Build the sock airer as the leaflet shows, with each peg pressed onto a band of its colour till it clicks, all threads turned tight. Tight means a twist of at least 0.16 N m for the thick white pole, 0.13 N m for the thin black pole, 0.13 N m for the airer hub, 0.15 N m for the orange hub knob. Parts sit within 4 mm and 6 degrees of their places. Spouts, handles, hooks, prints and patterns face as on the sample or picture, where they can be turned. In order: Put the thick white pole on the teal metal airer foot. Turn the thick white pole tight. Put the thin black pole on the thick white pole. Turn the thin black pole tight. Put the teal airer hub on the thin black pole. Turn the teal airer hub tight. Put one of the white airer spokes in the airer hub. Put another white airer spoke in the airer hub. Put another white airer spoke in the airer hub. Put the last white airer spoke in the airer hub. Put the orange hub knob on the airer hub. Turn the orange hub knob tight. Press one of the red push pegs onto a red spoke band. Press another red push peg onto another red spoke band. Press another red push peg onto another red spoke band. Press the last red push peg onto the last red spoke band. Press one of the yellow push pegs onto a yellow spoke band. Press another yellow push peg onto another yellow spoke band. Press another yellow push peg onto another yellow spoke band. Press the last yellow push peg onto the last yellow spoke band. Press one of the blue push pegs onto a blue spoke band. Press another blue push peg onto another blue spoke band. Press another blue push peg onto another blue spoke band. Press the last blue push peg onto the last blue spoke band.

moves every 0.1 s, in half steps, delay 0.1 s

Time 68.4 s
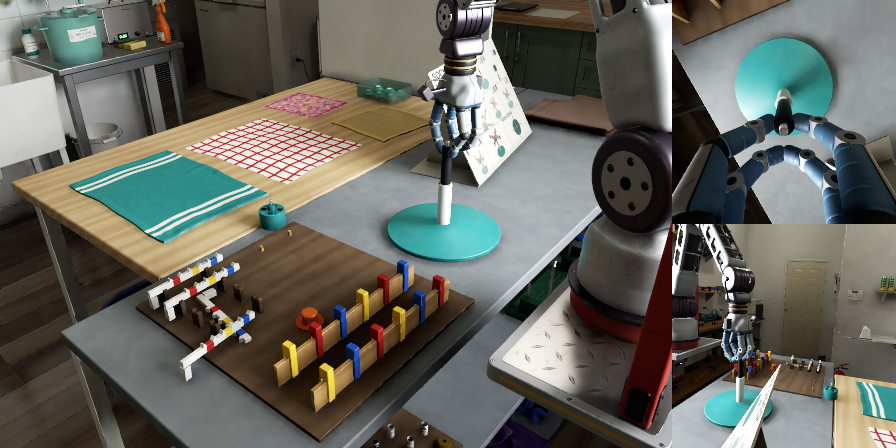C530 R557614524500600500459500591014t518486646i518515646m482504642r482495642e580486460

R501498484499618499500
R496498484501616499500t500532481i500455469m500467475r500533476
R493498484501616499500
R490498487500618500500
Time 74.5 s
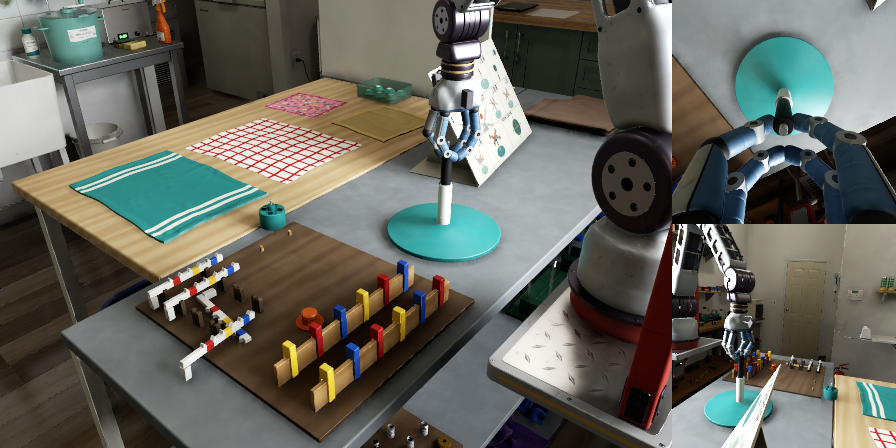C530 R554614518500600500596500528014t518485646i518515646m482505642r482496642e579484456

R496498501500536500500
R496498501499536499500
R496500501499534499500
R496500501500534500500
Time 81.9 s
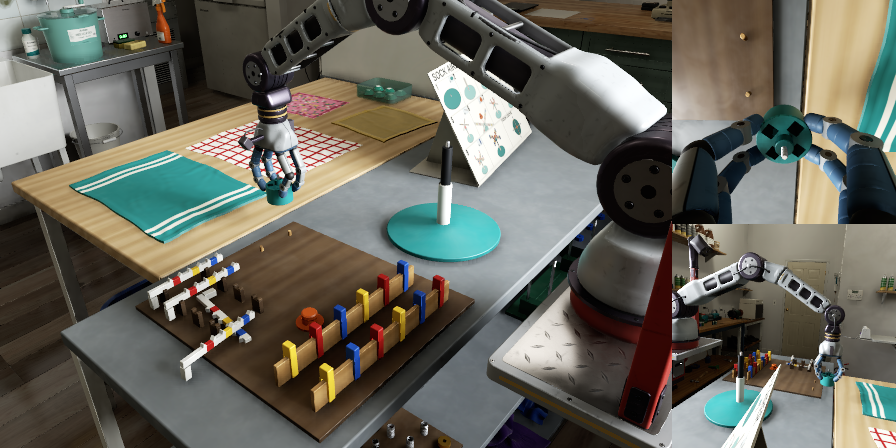C530 R468635537499600501419499558039t519473645i518528645m482528645r482473645e529531477

R589434482499408499500
R591444480499408499500
R592448482499408499500
R591454483499406499500
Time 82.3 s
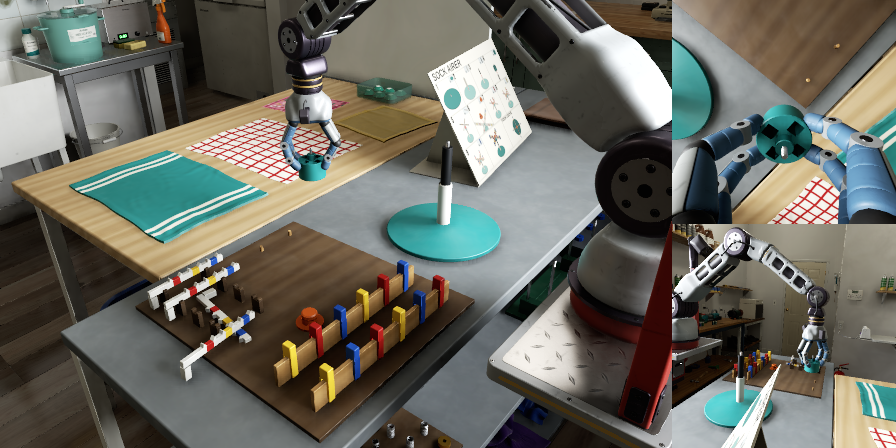C530 R489619532499600501401499487039t519473645i518528645m482528645r482473645e545507470

R591456483500406500500
R592458482500408500500
R596458480499408499500
R602460480499406499500
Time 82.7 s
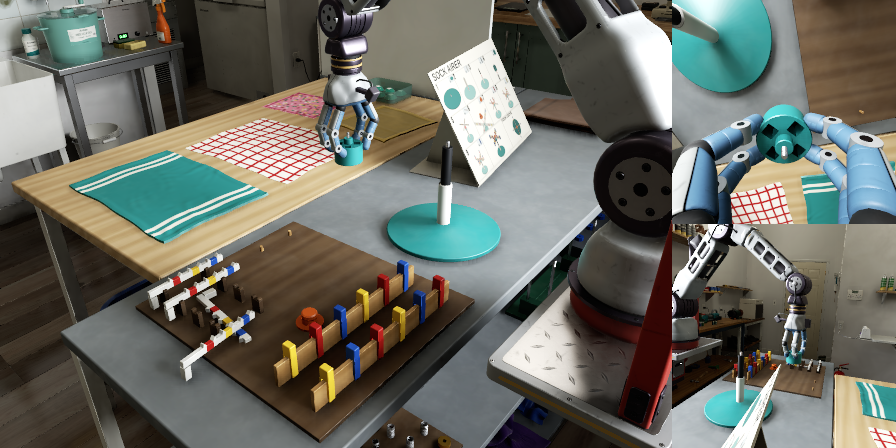C530 R506611529499600500425500434039t519473645i518528645m482528645r482473645e555498466

R606462479500406500500
R612462479500410500500
R613462478500418500500
R596468480499436499500
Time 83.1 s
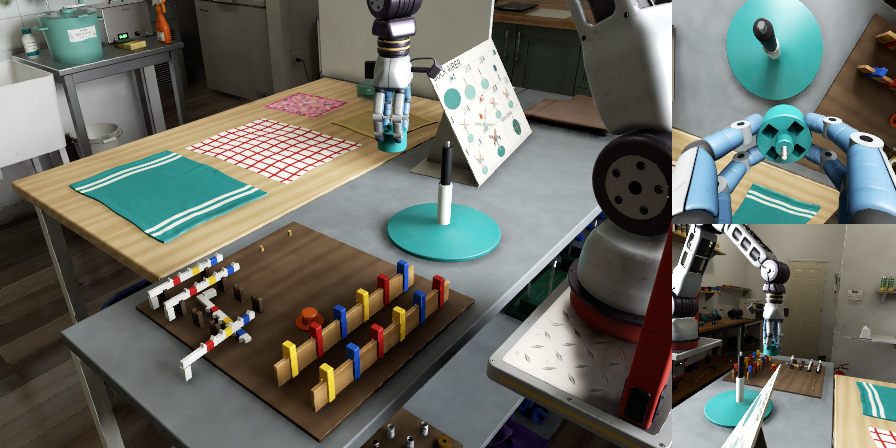C530 R529603524499600500482500402039t519473645i518528645m482528645r482473645e569487457

R572478485499456499500
R538490493500476497500
hold
hold
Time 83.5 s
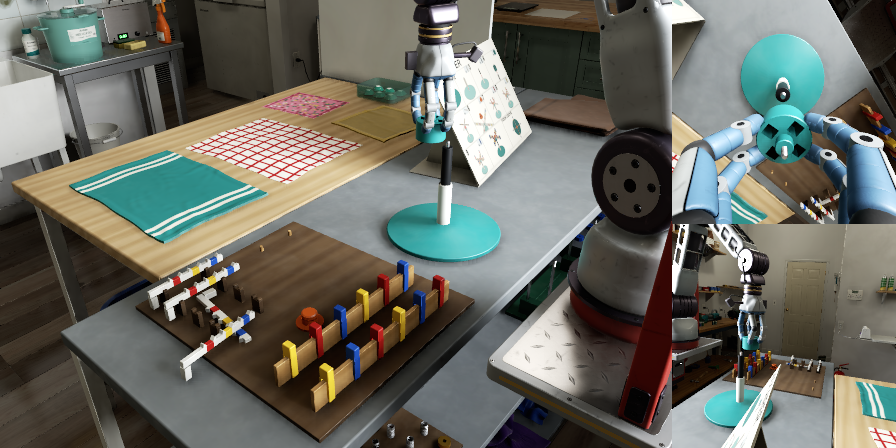C530 R545598521500600500517500401039t519473645i518528645m482528645r482473645e578482451

hold
R514502503t499529488i501458479m501458479
R530504507499500501500
R540506509
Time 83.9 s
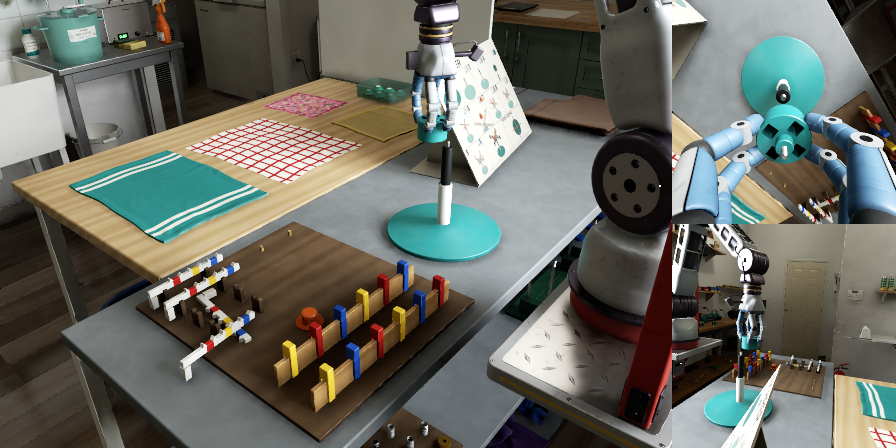C530 R545599521501600500517500401039t519473645i518528645m482528645r482473645e578482451

R538508507
R527510504
R511514503
R500516500
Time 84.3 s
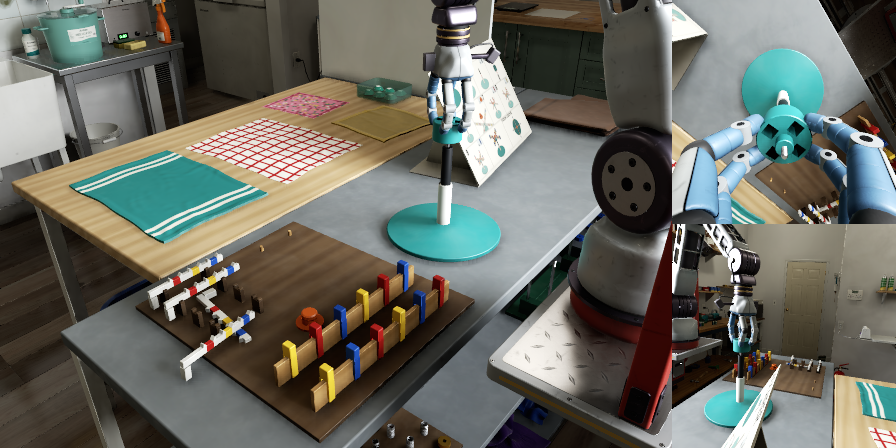C530 R553600522500600499517499401040t519472645i518528645m482528645r482473645e581482452

R499516499
R500510500
hold
hold
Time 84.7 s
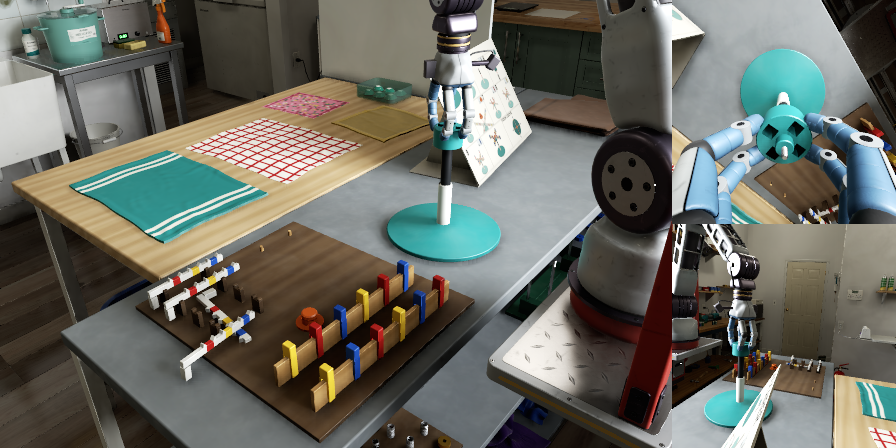C530 R553603522500600499517499401040t519473645i518528645m482528645r482473645e580483453

R500502500500520500500
R500502500500546500500
R500502500500576500500
R500502500500602500500
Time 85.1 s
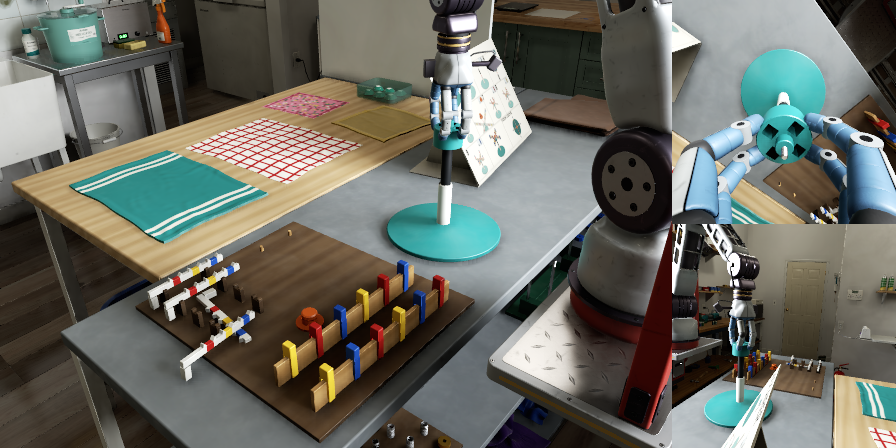C530 R553603522500600500502500400040t519473645i518528645m482528645r482473645e581483453

R500502500500614500500
R500502500500618500500
R500502500500618500500
R500502500499618499500
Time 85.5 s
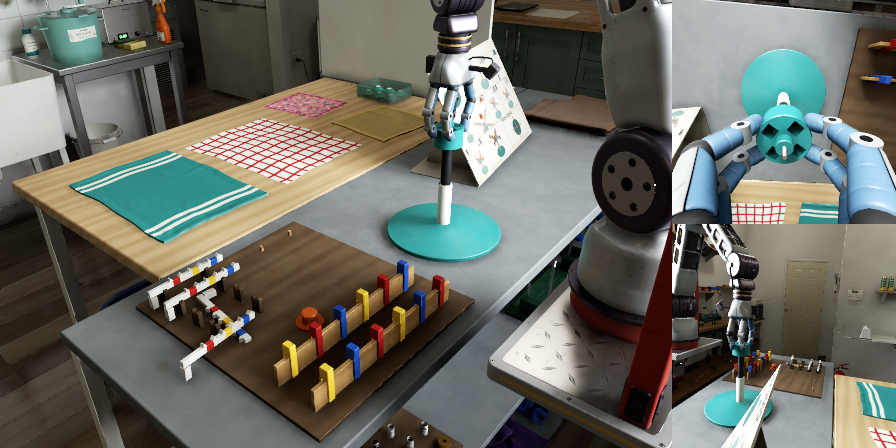C530 R553603522499600500424500435040t519472645i518528645m482528645r482473645e581483453

R500502500499618499500
R500502500500618500500
R500502500500618500500
R500502500500618500500
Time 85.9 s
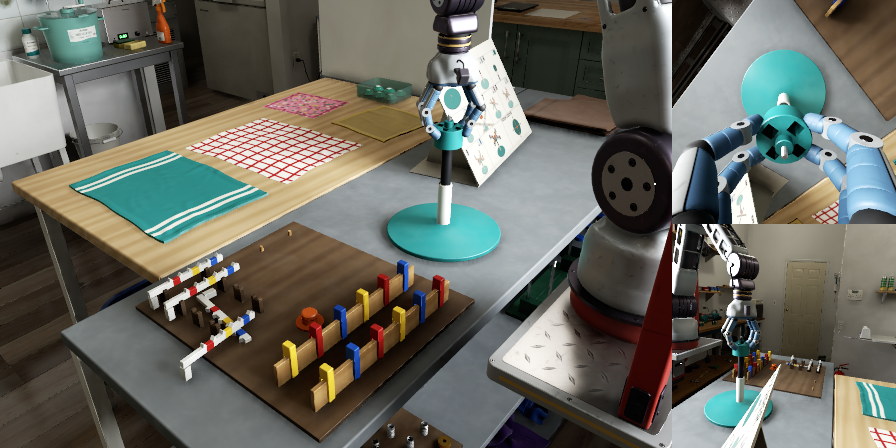C530 R553603522500600501400499503040t519472645i518528645m482528645r482473645e581483453

R500502500499616499500
R500502500499616499500
R500502500499616499500
R500502500500618500500
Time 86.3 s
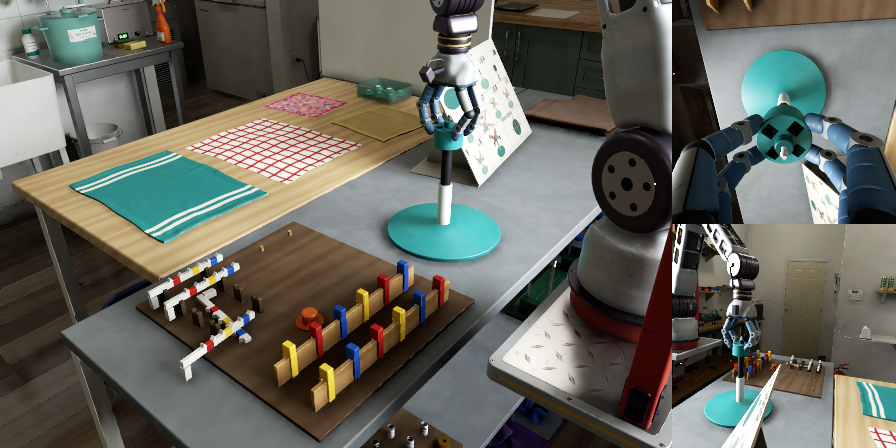C530 R553603522500600500436500577040t519472645i518528645m482528645r482473645e581483453

R500502500499618499500
R500502500499616499500
R499502499499616499500
R499502499499616499500
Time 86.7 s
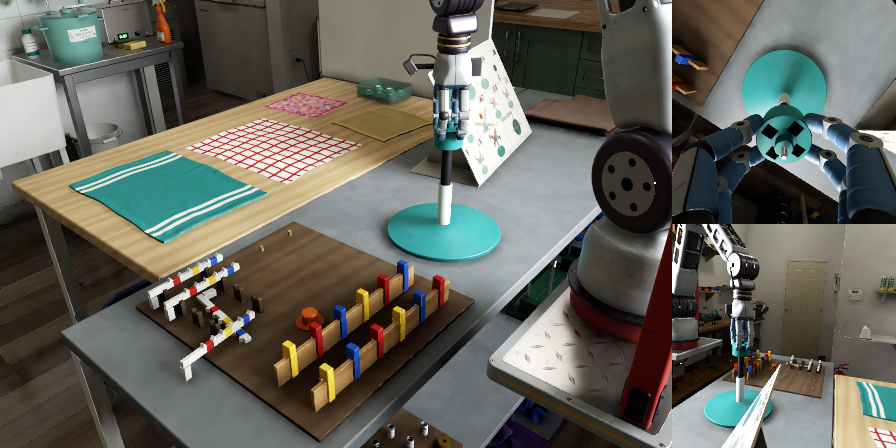C530 R553603522500600500515500599039t519472645i518528645m482527645r482473645e580483453

R500502500499618499500
R500502500499618499500
R500502500499616499500
R500502500499616499500
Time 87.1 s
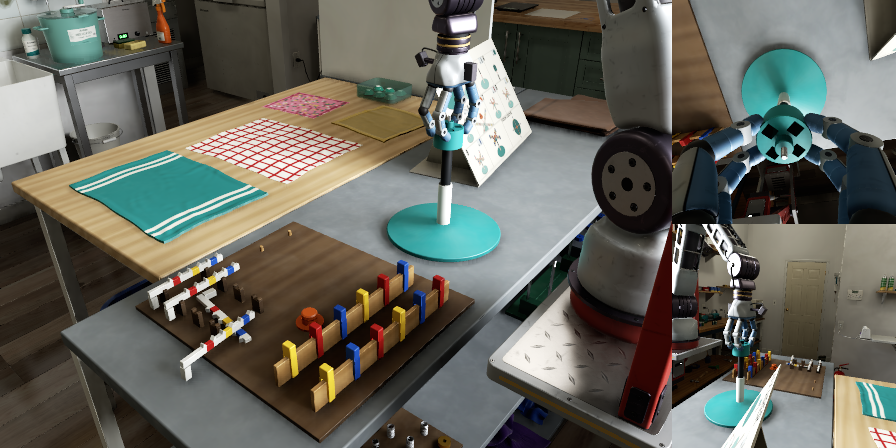C530 R553603522501600500584500554039t519472645i518528645m482528645r482473645e580483453

R500502500500616500500
R500502500500618500500
R500502500499618499500
R499502501499614499500
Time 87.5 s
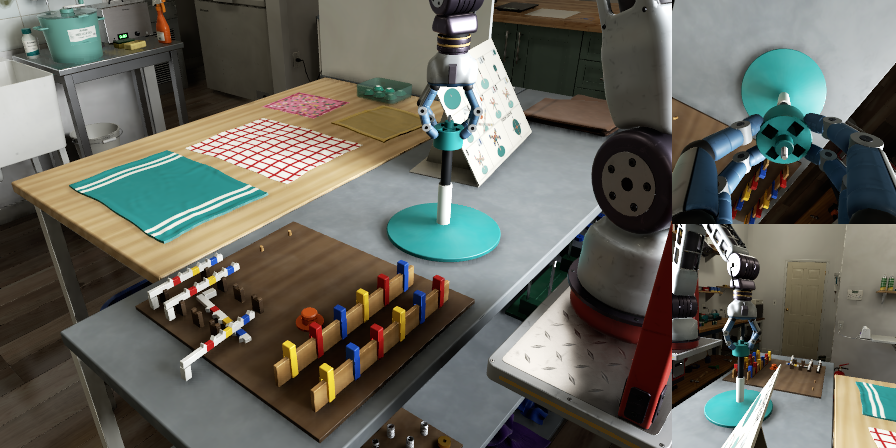C530 R553603522500600500596500473039t519472645i518528645m482528645r482473645e580483453

R500502500500594500500
R500502500500570500500i501457479m501458479r501542480
R500502500500538500500i501457479m501458479r501542479
hold
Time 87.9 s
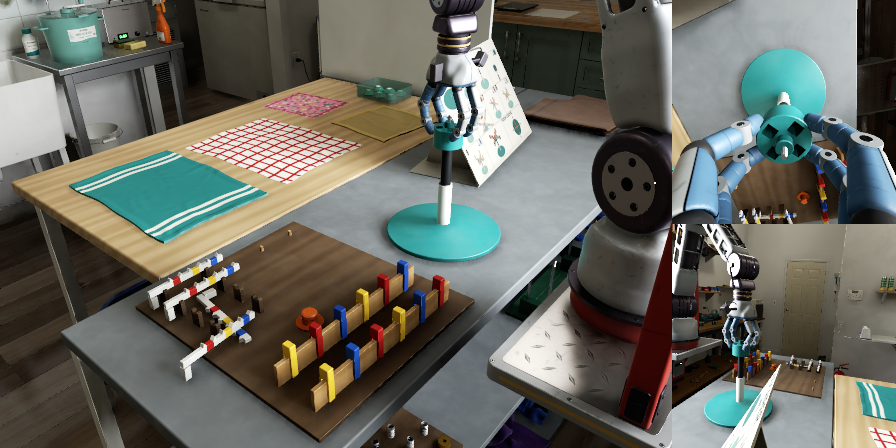C530 R553603522500600500557500418039t519472645i518528645m482528645r482473645e580483453

hold
R500502500499496501500t500523492i501466486m501467486r501533487
R500502500499494501500t500508498i500488497m500488497r500512497
R500502500500492500500t500499500i500500501m500500501r500500501
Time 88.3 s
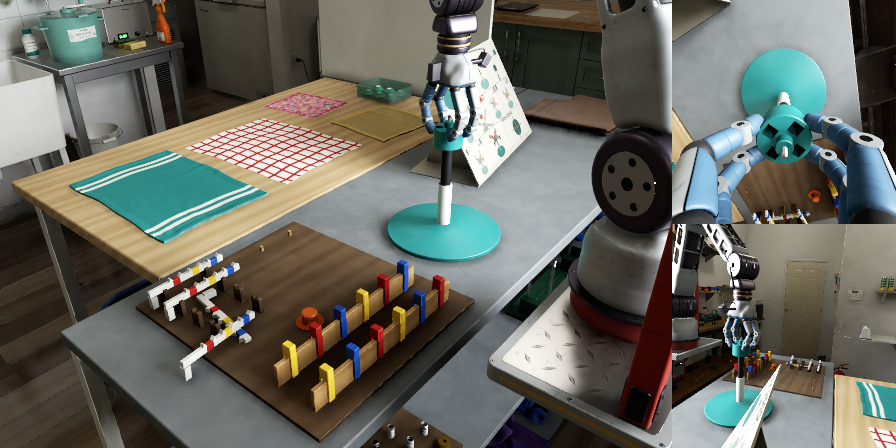C530 R553603522500600500553500415040t519472645i518528645m482528645r482473645e580483453

R500504500500490500500m500501500r500499500
R500504500500490500500i500499500
R500504500500488500500t499500500i500500499
R500502500500470500500t500497500i500502499m500502500r500498500
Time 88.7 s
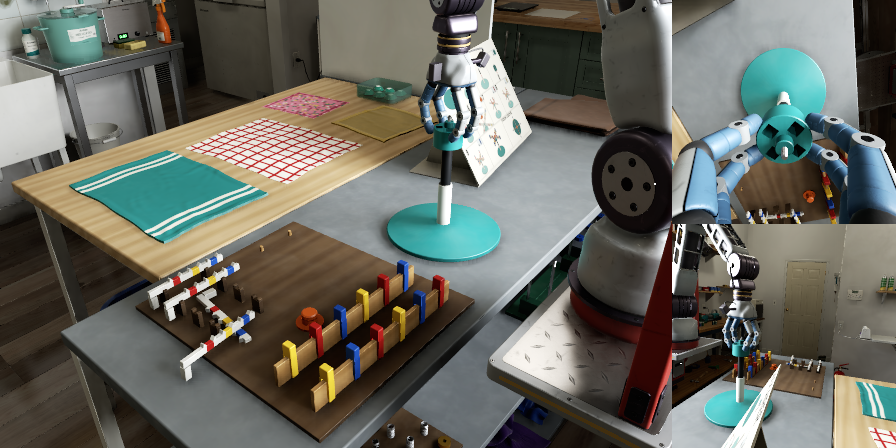C530 R553604522500600499558500418044t519470645i518530646m482530646r482471646e580483453

R500502500500446500500t500493500i500506500m500506500r500493500
R500502500500418500500t500492501i500507501m500508501r500492501
R500502500501396501500t500496501i500505501m500506501r500494501
R500500500500386503500m500502501r500498501
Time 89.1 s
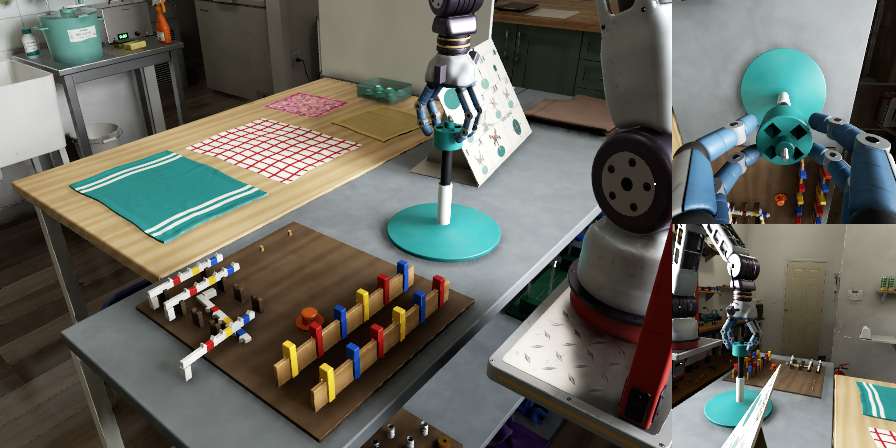C530 R553604522500600499583499444055t519464646i518535646m482535646r482465646e580483454

R500500500501386501500
R500500500501386501500
R500500500501386501500
R501500501500386500500
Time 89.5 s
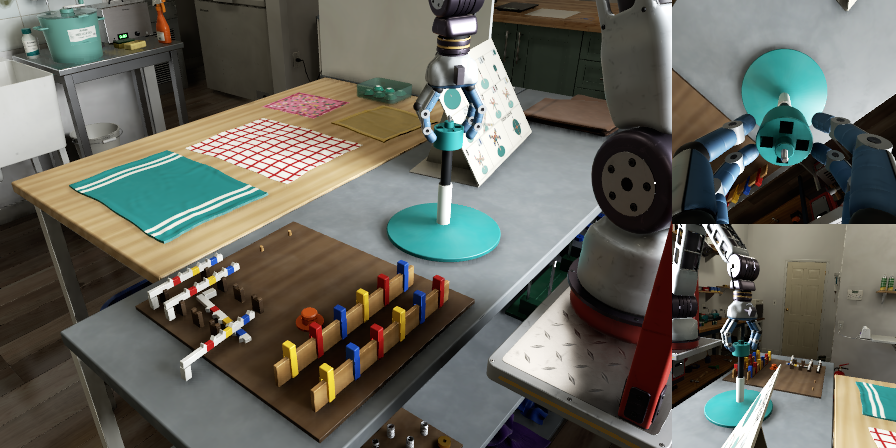C530 R553604522500600500597500523058t519463646i518537646m482537647r482463647e580483453

R500502500500384500500
R500502500499384501500
R500500500500386503500
R500500500500386503500
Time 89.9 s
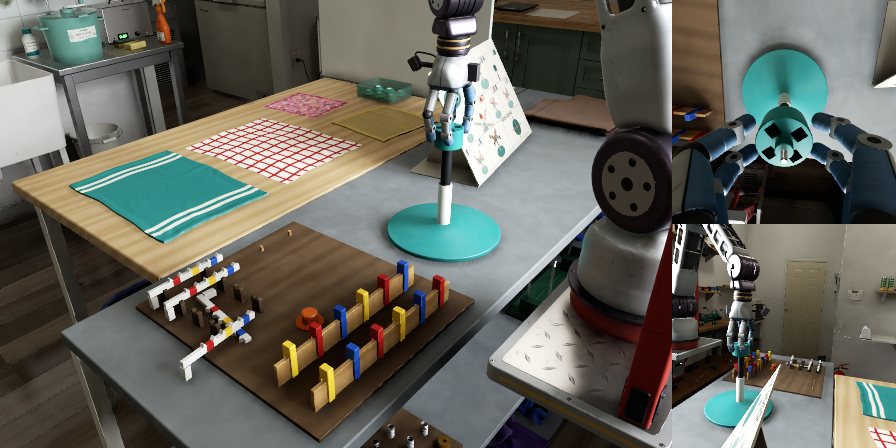C530 R553604522500600500549500587058t519463646i518537646m482537647r482463647e580483454

R500500500501384501500
R500500500500384500500
R500500500500386500500
R500500500500386500500
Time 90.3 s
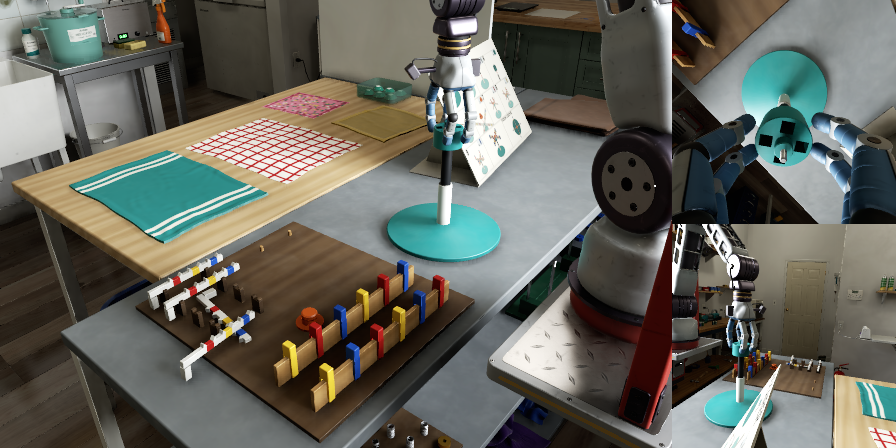C530 R553604522500600500458500591058t519463646i518537646m482537647r482463647e580483454

R500500500501386501500
R500500500500386503500
R500500500499386501500
R500500500500384500500
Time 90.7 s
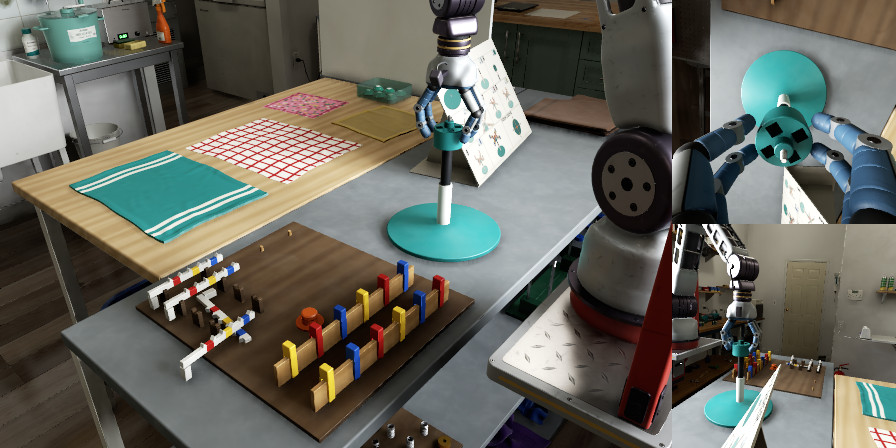C530 R553604522499600500409500540058t519463646i518537646m482537647r482463647e580483453

R500500500501384501500
R500500500501386501500
R500500500501386501500
R500500500500384500500
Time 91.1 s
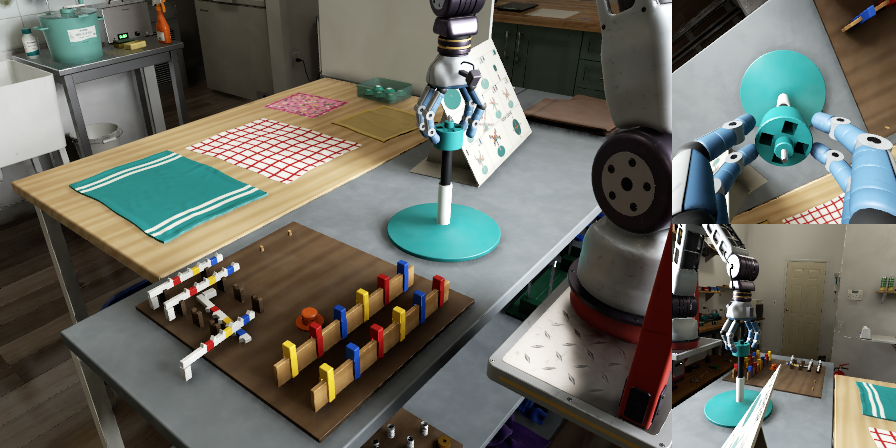C530 R553604522499600500409500459058t519463646i518537646m482537647r482463647e580483454

R500500500500384500500
R499500501500386500500
R500500500501390501500
R500500500501408501500
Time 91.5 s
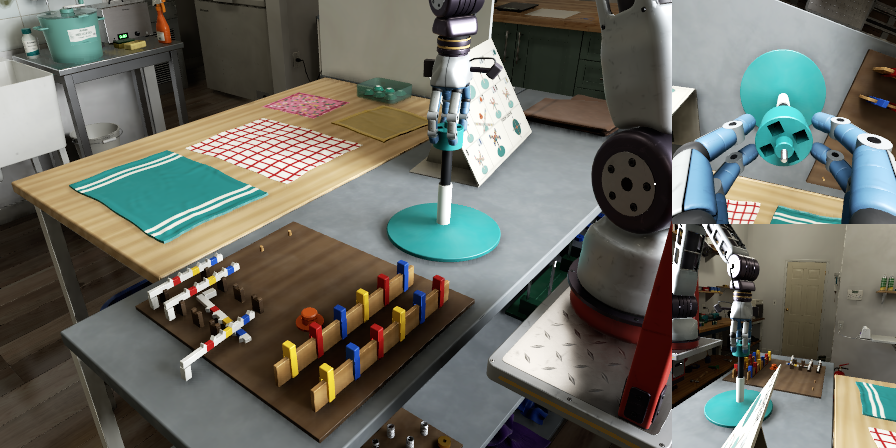C530 R553604522500600500469500405058t519463646i518537646m482537647r482463647e580483454

R500500500500430500500
R500500500500462500500
R500500500500486500500
hold
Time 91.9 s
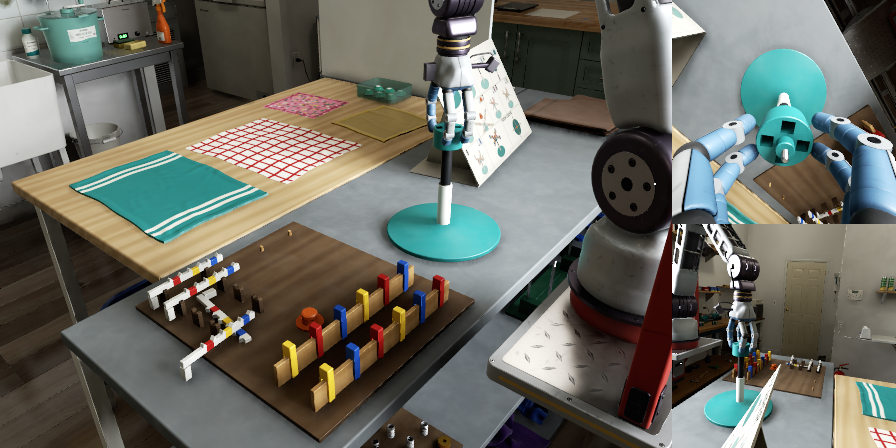C530 R553604522500600500520500402058t519463646i518537646m482537647r482463647e580483454

hold
R500500500500504500500t500501500i500498500m500498500r500502500
R500500500500510500500t500505500i500495500m500495500r500505500
R500500500500524500500t500508501i500492501m500491500r500509500
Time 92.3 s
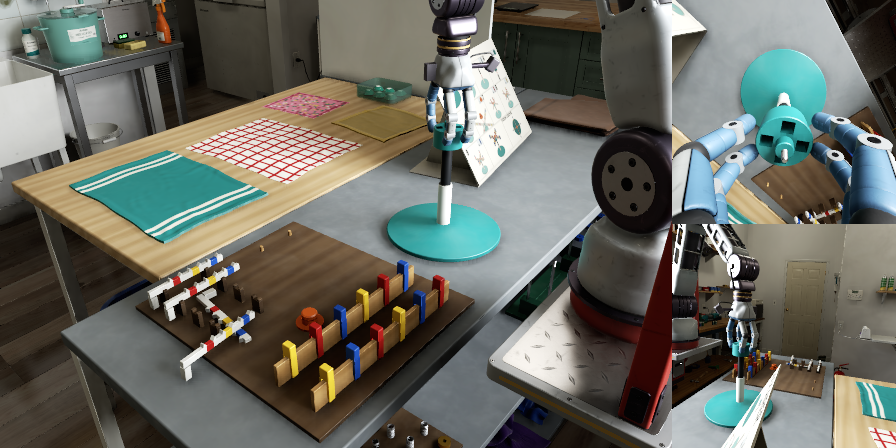C530 R553604522500600500520500402058t519463646i518537646m482537647r482464647e580483454

R500500500500544500500t500505500i500495500m500495499r500505499
R500500500500576500500t500505500i500495500m500495500r500506500
R500500500500602500500t500501500i500498500m500498500r500502500
R500500500499614499500t500515496i500479494m500479494r500520494
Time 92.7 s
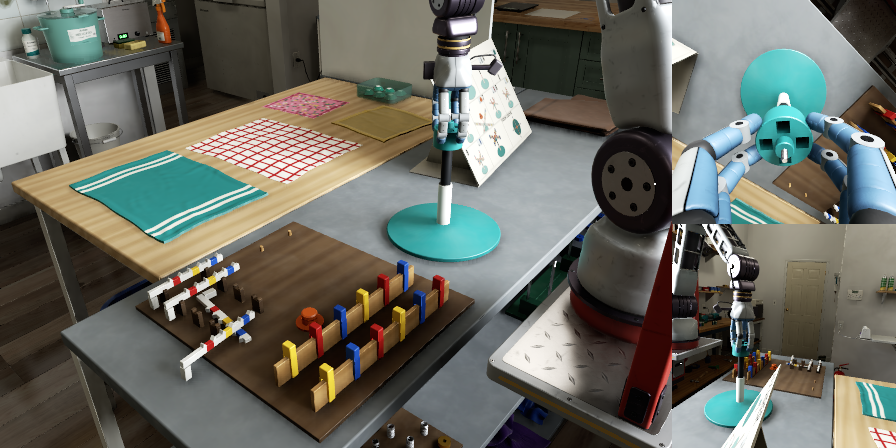C530 R553604522500600500487500401045t519470647i518530647m482530647r482470647e580483453

R500500500499616499500t500528489i500462483m500461483r500538483
R500500500499616499500t500533485i500455477m500454476r500545476
R500498500500616500500t499529488i500460481m500459481r500540481
R500498500500618500500t499526490i500464484m500463484r500536484
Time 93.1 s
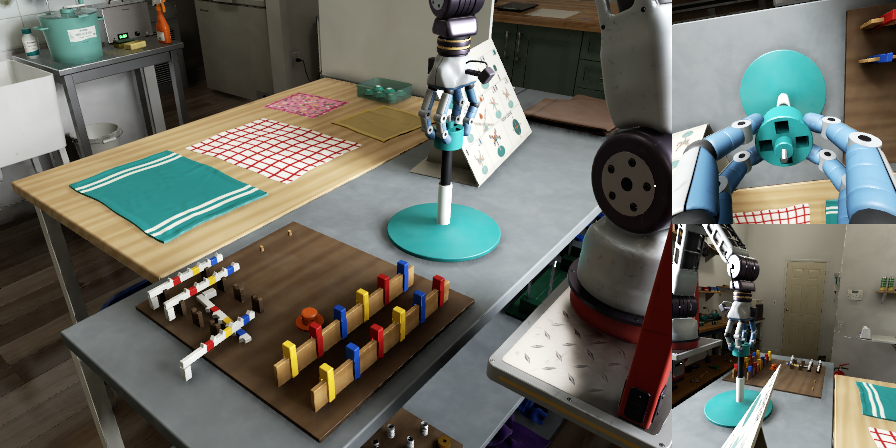C530 R553605522500600500418500442038t519473646i518527646m482527646r482474646e580483454

R500498500499618499500t499524491i500466486m500465485r500534486
R500498500499616499500t499523492i500468487m500467487r500532487
R500498500499616499500t499522492m500468487r500531487
R500498500499618499500i500470488m500469488r500530488
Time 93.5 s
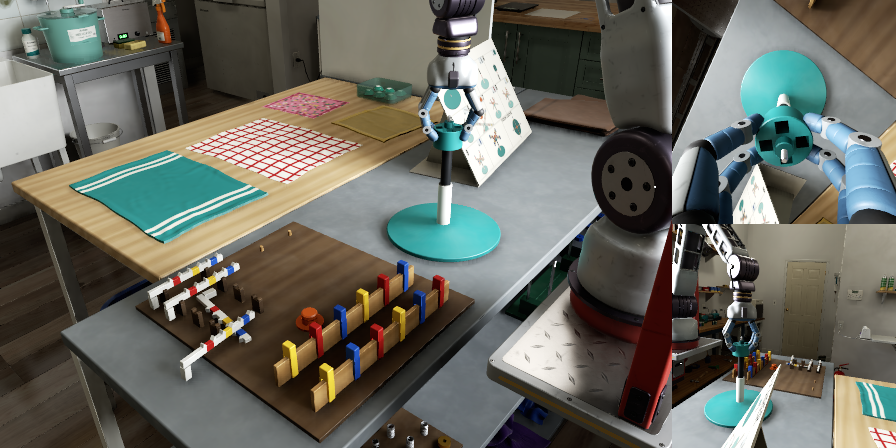C530 R553605522500600500403500523039t519473646i518527646m482527646r482474646e580483454

R500498500499618499500t499521492
R500498500500616497500t499521493i500470489
R500498500500616497500
R500498500499618499500
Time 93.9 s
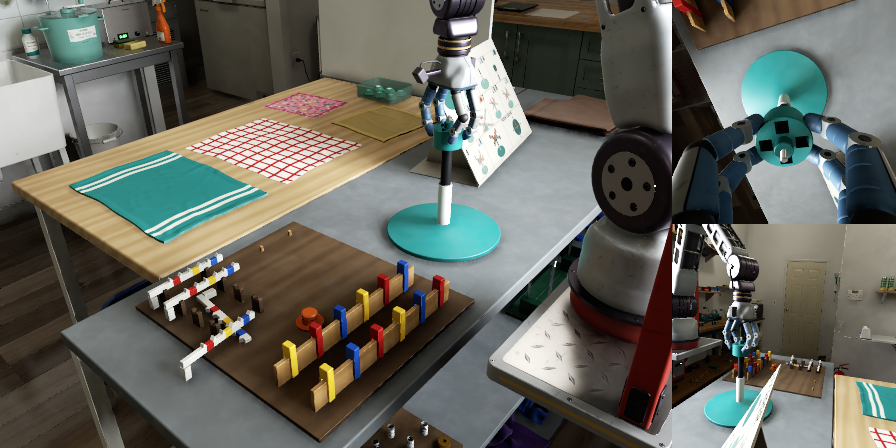C530 R553605522500600500453500588039t519473646i518527646m482527646r482474646e580483454

R500498500500618500500
R500498500500618500500
R500498500499616499500i500471490m500470489r500529489
R500498500497616500500
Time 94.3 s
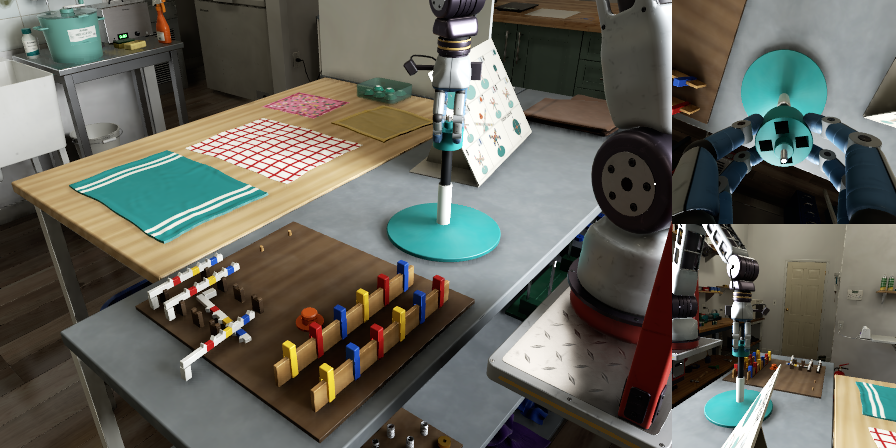C530 R553605522500600501536500593039t519472646i518527646m482527646r482473646e580483453

R500498500499618499500i500472490
R500498500500618500500t500520493m500471489
R500498500500616500500
R500498500500616500500
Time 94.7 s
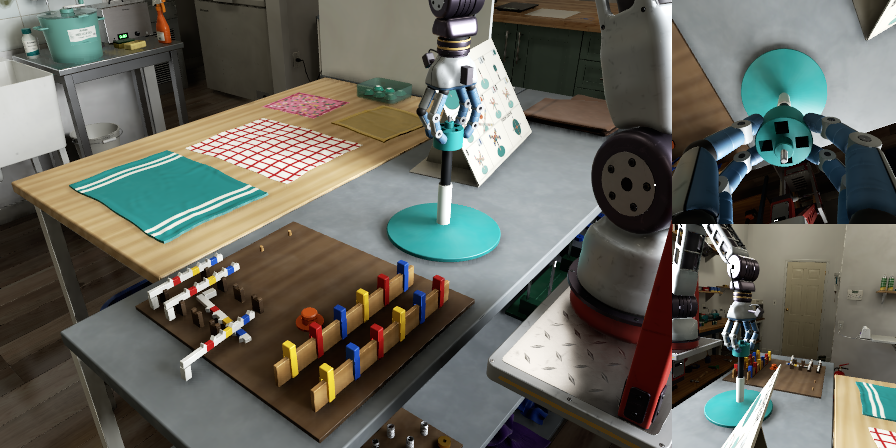C530 R553605522500600500594500535039t519472646i518527646m482527646r482473646e580483454

R499498501499618499500
R500498500499618499500
R500498500500614500500
R500498500500594500500
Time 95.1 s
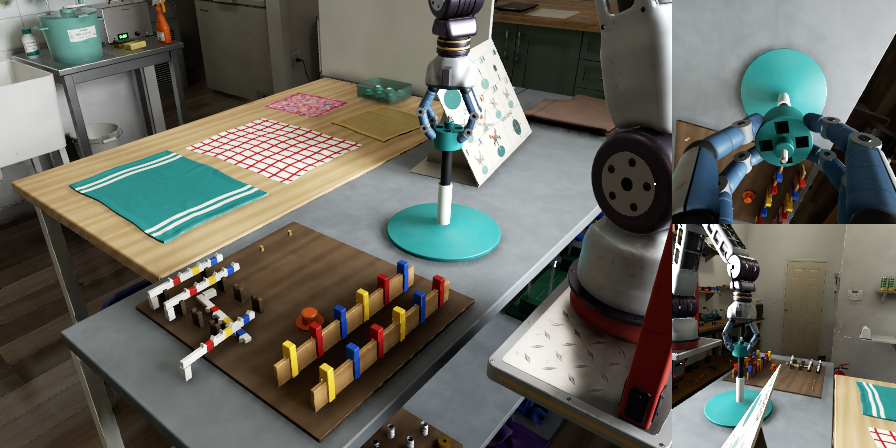C530 R553605522500600500588500453039t519473646i518527646m482527646r482473646e580483454

R500498500500570500500
R500498500500538500500
hold
hold
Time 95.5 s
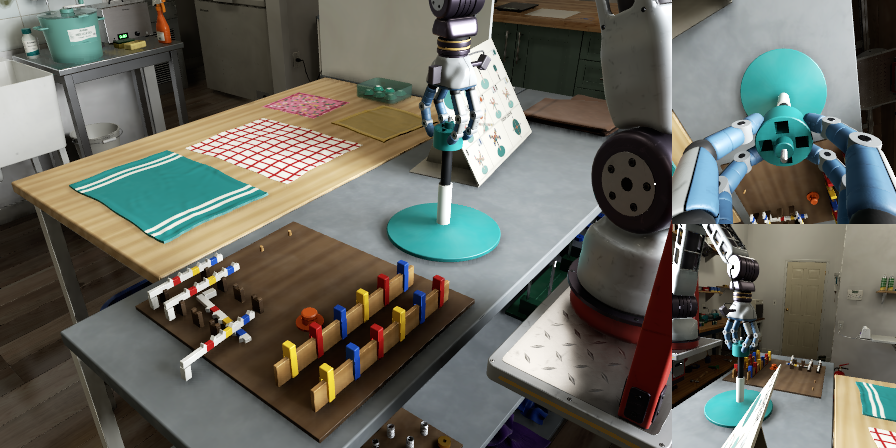C530 R553605522500600500553500415039t519473646i518527646m482527646r482473646e580483454

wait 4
R500496500
hold
hold
R500496500500498500500t499510497i500485496m500485496r500515496
R500496500500494500500t500499500i500499500m500499500r500501500
R500498500500492500500i500501500m500501500r500499500
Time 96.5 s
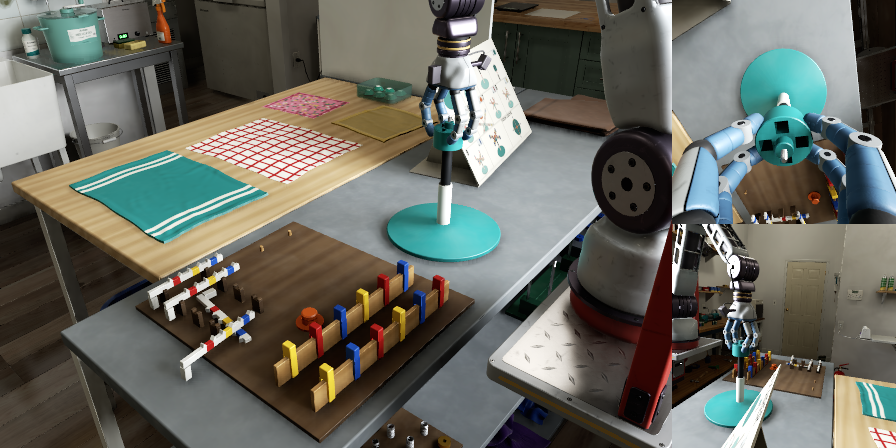C530 R553605522500600500553500416040t519472646i518528646m482528646r482473646e580483454

R500498500500492500500
R500498500500492500500t500500499
R500498500500488500500t500499500i500500499m500501500r500500499
R500500500500472500500t500495500i500504500m500505500r500496500
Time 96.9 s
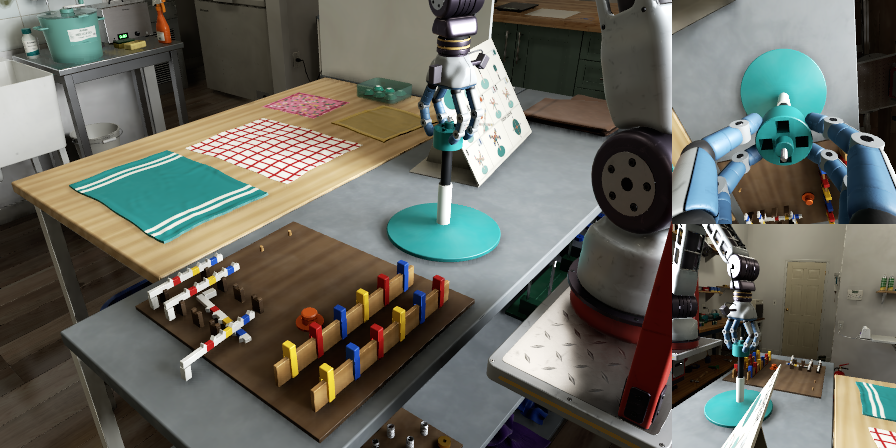C530 R553604522500600500559500419044t519470646i518530646m482530646r482471647e580483453

R500500500499448501500t499492501i500508500m500508500r500491500
R500500500499420501500t499494500r500492500
R501500501501398501500t499497500i500504500m500504500r500496500
R500500500501388501500m500501500
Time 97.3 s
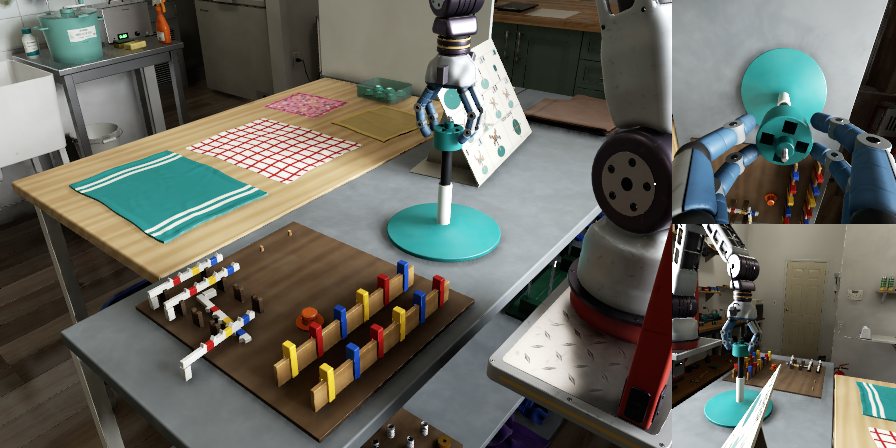C530 R553604522500600500588500452058t519463646i518537646m482537646r482463646e580483454

R501500499500386500500
R500500500500386500500
R500500500501384501500
R500500500500384503500
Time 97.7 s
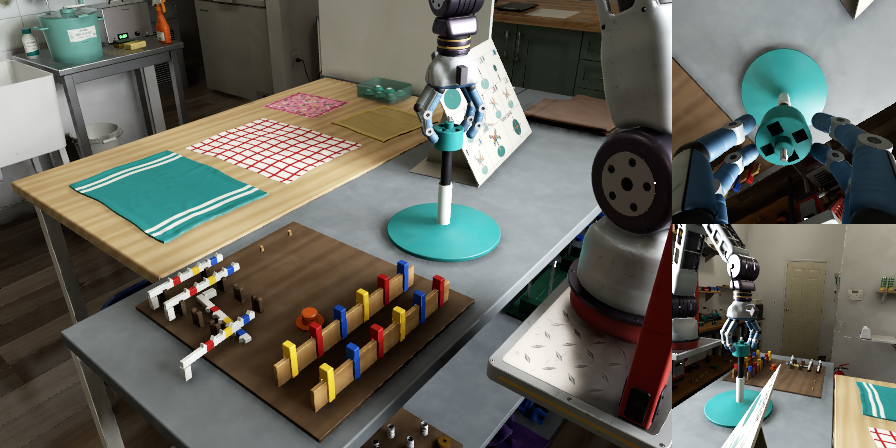C530 R553604522500600500591500542058t518463646i518537646m482537646r482463646e580483453

R500500500499386501500
R500500500500386500500
R500500500501386501500
R500500500501386501500
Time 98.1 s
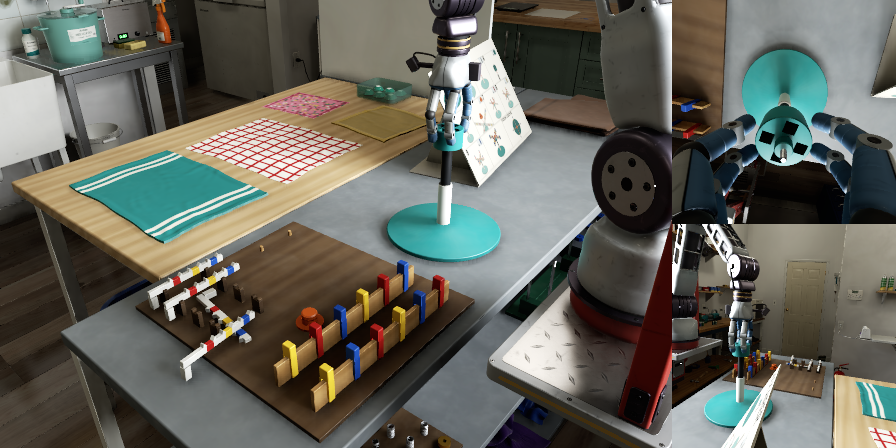C530 R553604522500600500539500592058t518463646i518537646m482537646r482463646e580483454

R500500500500384500500
R500500500500384500500
R500500500499386501500
R500500500499386501500
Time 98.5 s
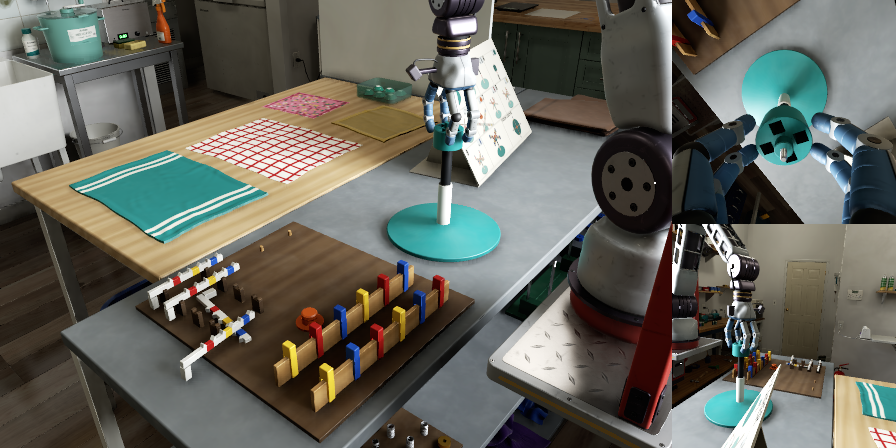C530 R553604522500600500458500591058t518463646i518537646m482537646r482463646e580483453

R500500500501386501500
R500500500501384501500
R500500500500384500500
R500500500500386500500
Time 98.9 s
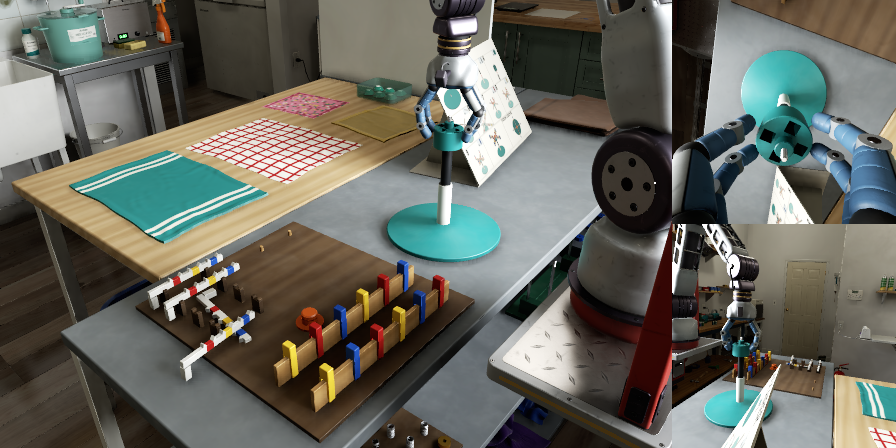C530 R553604522500600500405500530058t518463646i518537646m482537646r482463646e580483453

R500500500500386503500
R500500500500386503500
R500500500500386500500
R500500500500384500500
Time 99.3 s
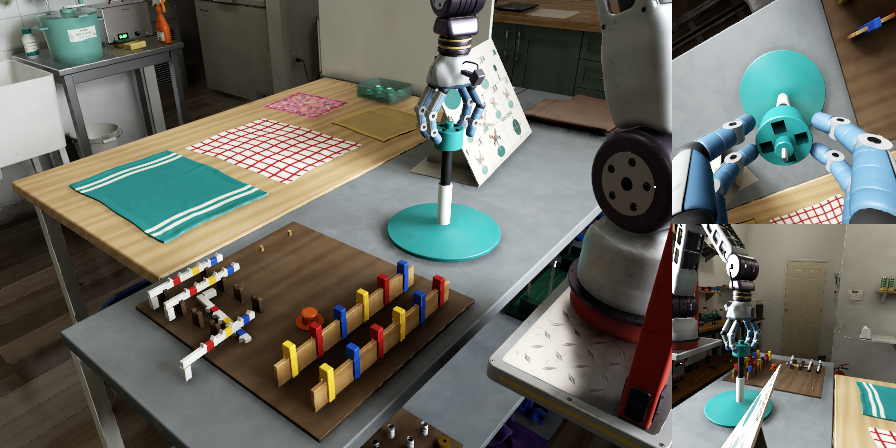C530 R553604522499600500413499450058t518463646i518537646m482537646r482463646e580483454

R500500500501384501500
R500500500501386501500
R500500500501390501500
R500500500500406500500
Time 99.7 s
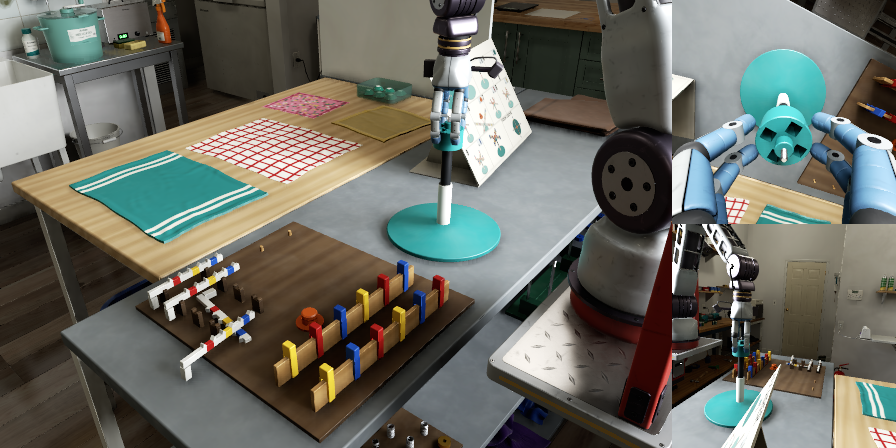C530 R553604522500600500478500402058t518463646i518537646m482537646r482463646e580483453

R500500500500430500500
R500500500500462500500
hold
hold
